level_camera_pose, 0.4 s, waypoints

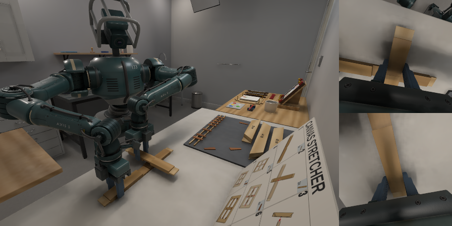R -171 408 387, 0 100 0, 81 0 -58, 35. L -112 384 544, 0 100 1, 59 -1 81, 35. Base. Camera 422, 0 35 94, 100 0 0
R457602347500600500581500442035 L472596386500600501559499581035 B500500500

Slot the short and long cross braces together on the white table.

R457602347500600500581500442000 L471599386511599503559491580000
